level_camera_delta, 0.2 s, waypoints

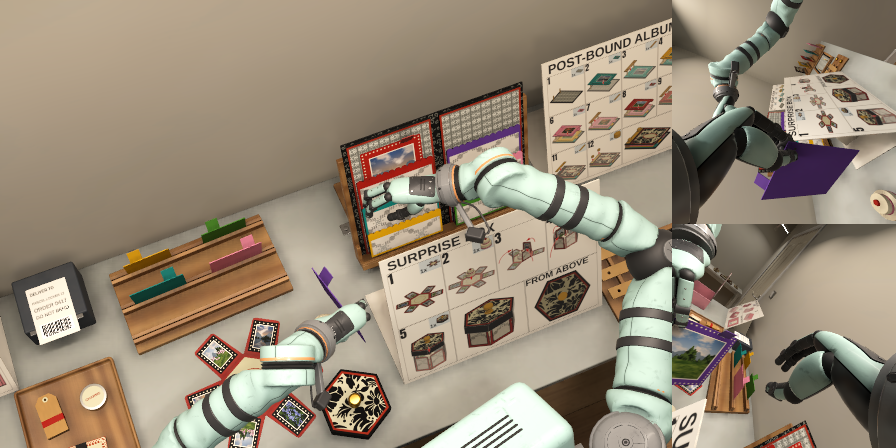R 70 1312 629, -45 89 -1, -89 -45 10, 25, tips 12 21 104, 20 59 106, 5 58 106. L 20 1374 477, 3 89 45, -80 29 -52, 0, tips 12 -33 104, 20 -42 105, 5 -42 105. Base. Camera 1676, 0 91 42, 100 0 0

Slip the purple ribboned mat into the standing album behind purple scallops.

R492493477501483502500t500500500i501501499m500500500 L513490490499514500500t501489496i499506498m499505498
